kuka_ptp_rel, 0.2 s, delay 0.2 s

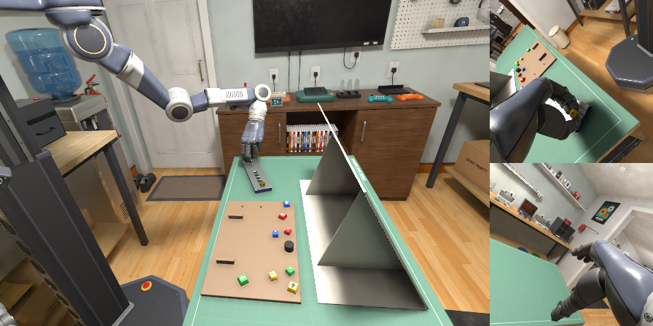R joints 59 96 -135 128 -23 -74 127, 485 -236 250, 64 -5 -77, 76 -5 64, 96, tips 15 -12 123, 21 106 124, 4 106 125, -13 107 122, -28 104 102. L joints 65 47 -30 42 51 -108 -126, 375 493 34, 0 0 -100, -10 100 0, 12, tips 15 -34 124, 24 -61 125, 5 -61 125, -10 -43 56, -22 -42 51. Torso joints 690. Base. Camera 734 -234 471, -40 77 -49, 90 43 -7

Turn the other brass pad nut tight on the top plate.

R: PTP_REL {A1 -0.08, A2 -0.06, A3 0.01, A4 -0.16, A5 0.05, A6 0.09, A7 0.01}
L: PTP_REL {A1 3.20, A2 -9.19, A3 4.46, A4 12.53, A5 -3.34, A6 7.75, A7 18.18}
L: GRIP(16.4)
L: SET_thumb({thumb_x -0.1, thumb_y 1.4, thumb_z 0.0})
L: SET_ring({ring_x 0.2, ring_y 0.4, ring_z 1.9})
